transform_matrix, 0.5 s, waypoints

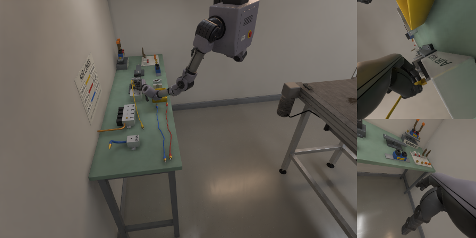R 483 -367 166, 0 0 -100, 100 0 0, 96, tips 15 -12 123, 26 105 124, 5 106 125, -11 40 66, -27 38 59. L 654 276 92, 95 25 -18, -26 97 -2, 9, tips 14 -34 124, 21 -57 126, 5 -58 125, -12 -43 55, -28 -40 51. Base. Camera -564 1253 904, 50 -62 -60, -79 -61 -4
right matrix: 0.000 1.000 0.000 0.483 1.000 0.000 -0.001 -0.367 -0.001 0.000 -1.000 0.166; gripper: 0.096; thumb: 0.015 -0.012 0.123; index: 0.026 0.105 0.124; middle: 0.005 0.106 0.125; ring: -0.011 0.040 0.066; little: -0.027 0.038 0.059
left matrix: -0.171 -0.259 0.951 0.654 -0.063 0.966 0.252 0.276 -0.983 -0.017 -0.181 0.092; gripper: 0.009; thumb: 0.014 -0.034 0.124; index: 0.021 -0.057 0.126; middle: 0.005 -0.058 0.125; ring: -0.012 -0.043 0.055; little: -0.028 -0.040 0.051
base: 0.000 0.000 0.000

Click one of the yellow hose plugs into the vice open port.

right matrix: 0.000 1.000 0.000 0.482 1.000 0.000 0.000 -0.367 0.000 0.000 -1.000 0.166; little: -0.027 0.038 0.060
left matrix: -0.178 -0.262 0.949 0.652 -0.062 0.965 0.255 0.277 -0.982 -0.013 -0.188 0.087; gripper: 0.000; thumb: 0.017 -0.054 0.117; index: 0.020 -0.045 0.121; middle: 0.005 -0.050 0.121; little: -0.027 -0.040 0.051
